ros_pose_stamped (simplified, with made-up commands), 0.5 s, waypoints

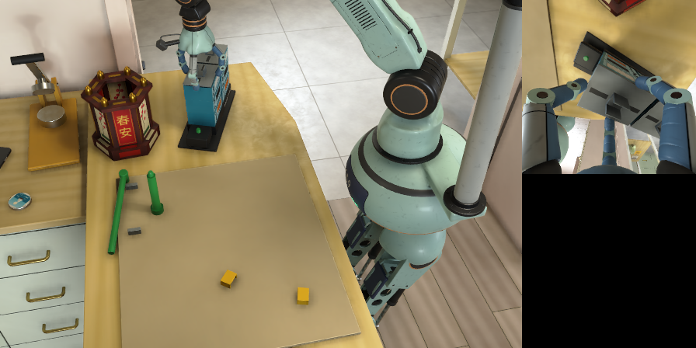R 443 -313 178, -1 0 -100, -33 -94 0, 80, tips 0 -43 146, 43 26 147, -43 26 146. Base. Camera 524 940 1046, -14 -70 -70, -98 19 1
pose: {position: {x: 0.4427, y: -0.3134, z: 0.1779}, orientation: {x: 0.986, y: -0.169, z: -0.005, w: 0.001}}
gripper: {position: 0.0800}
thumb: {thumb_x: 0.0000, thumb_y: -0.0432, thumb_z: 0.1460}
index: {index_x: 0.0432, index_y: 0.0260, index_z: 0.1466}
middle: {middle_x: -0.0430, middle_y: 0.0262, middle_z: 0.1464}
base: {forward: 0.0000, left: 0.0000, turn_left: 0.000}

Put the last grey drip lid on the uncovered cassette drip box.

pose: {position: {x: 0.4428, y: -0.3134, z: 0.1781}, orientation: {x: 0.986, y: -0.169, z: -0.005, w: 0.001}}
gripper: {position: 0.0943}
thumb: {thumb_x: 0.0000, thumb_y: -0.0543, thumb_z: 0.1466}
index: {index_x: 0.0496, index_y: 0.0297, index_z: 0.1467}
middle: {middle_x: -0.0500, middle_y: 0.0298, middle_z: 0.1470}
base: {forward: 0.0000, left: -0.0001, turn_left: 0.000}
